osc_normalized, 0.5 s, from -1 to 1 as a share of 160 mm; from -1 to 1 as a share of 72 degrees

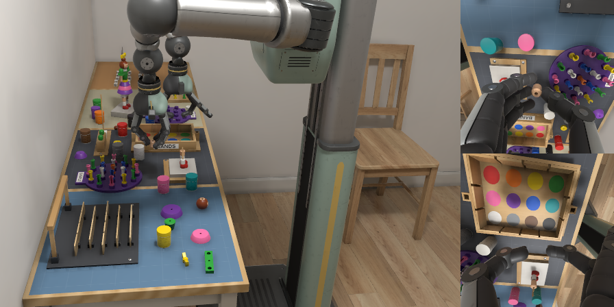R 335 -171 112, 0 0 -100, -98 -18 0, 23, tips 0 -21 129, 23 101 131, 0 19 130, -23 101 131. L 418 39 132, -3 -4 -100, 100 -4 -2, 11, tips 0 14 144, 23 -10 145, 0 -14 147, -23 -9 145. Base. Camera 421 1310 723, -16 -88 -44, -99 15 5

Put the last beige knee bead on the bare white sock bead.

[-0.001, -0.003, 0.000, 0.000, 0.000, 0.000, 0.63, 0.000, 0.000, 0.000, 0.000, 0.000, 0.000, 0.000, 0.000, 0.000, 0.000, 0.000, 0.000, -0.498, -0.215, -0.125, 0.026, 0.027, -0.286, 1.00, 0.000, 0.000, 0.000, 0.000, 0.000, 0.000, 0.000, 0.000, 0.000, 0.000, 0.000, 0.000, 0.000, 0.000, 0.000]
